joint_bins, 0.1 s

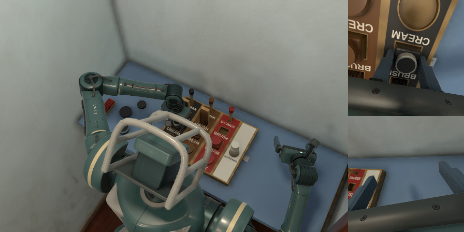R joints 11 28 6 124 -131 77 3, 501 -249 127, 74 40 -54, 35 -92 -19, 110. L joints 90 50 -101 114 86 -80 65, 410 197 44, 0 0 -100, -1 100 0, 41. Torso joints 335. Base. Camera -233 -288 1369, 42 33 -84, 52 -85 -7

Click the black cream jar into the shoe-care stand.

128 128 128 128 128 128 128 255 128 128 128 128 128 128 128 66 128 128 128 128
